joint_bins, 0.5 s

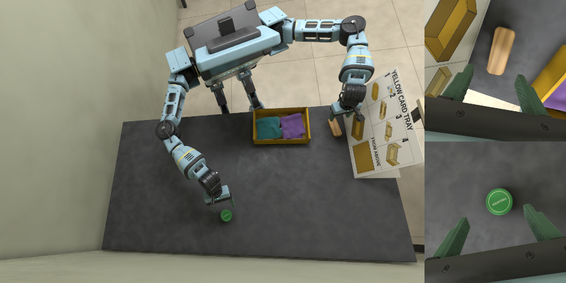R joints 121 34 -88 61 -105 69 34, 747 -309 897, 44 -3 -90, -8 -100 -1, 84. L joints 137 55 -104 90 -81 88 24, 556 361 915, 0 0 -100, -17 -99 0, 64. Torso joints 343. Base. Camera 921 -166 2036, -40 -7 -91, 32 92 -21

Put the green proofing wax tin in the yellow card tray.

121 124 128 117 127 120 122 203 128 128 128 128 128 128 128 149 128 128 128 128
